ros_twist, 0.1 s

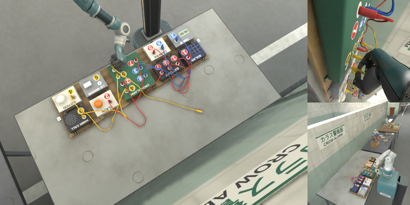R 345 -526 71, 15 -90 -42, 99 16 0, 0, tips 18 35 106, 19 55 108, 6 45 63, -10 43 56, -22 42 51. Base. Camera 869 -568 1187, -20 12 -97, 52 86 0

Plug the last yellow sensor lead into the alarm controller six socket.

twist: {linear: {x: -0.002, y: 0.005, z: 0.000}, angular: {x: 0.06, y: -0.08, z: 0.00}}
gripper: {position: 0.000}
thumb: {thumb_x: -0.009, thumb_y: -0.043, thumb_z: 0.031}
index: {index_x: -0.016, index_y: 0.034, index_z: 0.034}
middle: {middle_x: 0.000, middle_y: 0.010, middle_z: -0.011}
ring: {ring_x: 0.000, ring_y: 0.000, ring_z: 0.000}
little: {little_x: 0.000, little_y: 0.000, little_z: 0.000}
cmd_vel: {linear: {x: 0.000, y: 0.000}, angular: {z: 0.00}}
